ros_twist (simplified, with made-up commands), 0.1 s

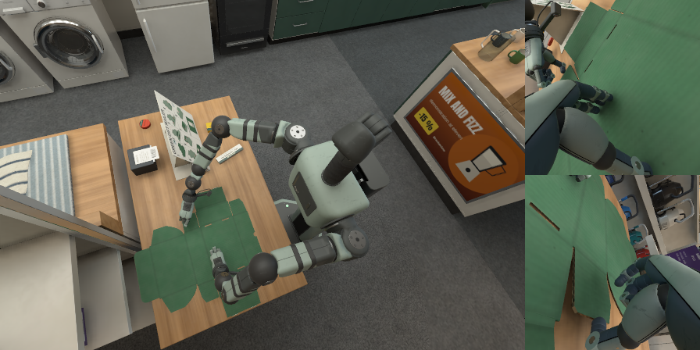R 584 -165 18, 31 10 -94, 43 87 24, 29, tips 13 10 91, 13 67 91, 5 37 63, -9 34 56. L 491 69 12, 4 -1 -100, 0 100 -1, 81, tips 13 9 103, 18 -89 104, 3 -95 104, -11 -90 102. Base. Camera 452 198 1197, -23 -35 -91, -93 36 9

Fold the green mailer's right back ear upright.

right_twist: {linear: {x: 0.009, y: 0.040, z: 0.074}, angular: {x: 0.00, y: 0.00, z: 0.00}}
right_gripper: {position: 0.027}
right_thumb: {thumb_x: 0.000, thumb_y: 0.000, thumb_z: 0.000}
right_index: {index_x: 0.000, index_y: 0.000, index_z: 0.000}
right_middle: {middle_x: 0.000, middle_y: 0.000, middle_z: 0.000}
right_ring: {ring_x: 0.000, ring_y: 0.000, ring_z: 0.000}
left_twist: {linear: {x: 0.000, y: 0.000, z: 0.000}, angular: {x: 0.00, y: 0.00, z: 0.00}}
left_gripper: {position: 0.073}
left_thumb: {thumb_x: 0.000, thumb_y: 0.000, thumb_z: 0.000}
left_index: {index_x: 0.000, index_y: 0.000, index_z: 0.000}
left_middle: {middle_x: 0.000, middle_y: 0.005, middle_z: 0.009}
left_ring: {ring_x: 0.000, ring_y: 0.000, ring_z: 0.000}
cmd_vel: {linear: {x: 0.000, y: 0.000}, angular: {z: 0.00}}
